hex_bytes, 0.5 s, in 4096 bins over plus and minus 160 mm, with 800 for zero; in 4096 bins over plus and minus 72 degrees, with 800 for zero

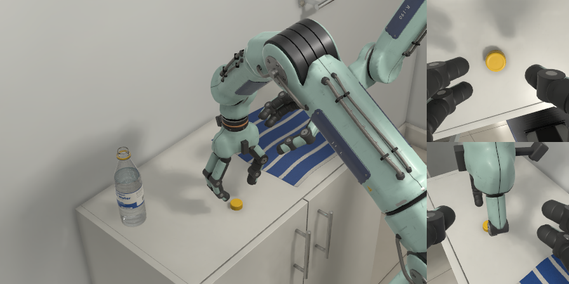R 109 923 1231, -83 52 -18, -22 0 98, 94, tips 0 -59 177, 15 58 178, -15 58 178. L 12 1047 1192, 0 100 0, 87 0 50, 60, tips 0 42 177, 15 -41 178, -15 -41 178. Camera 1119, -3 61 79, 100 4 0

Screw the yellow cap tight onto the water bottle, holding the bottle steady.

8008008008008008006068008008008008008008008008008077F0A2B800800800C188007A37FF800853801800854801
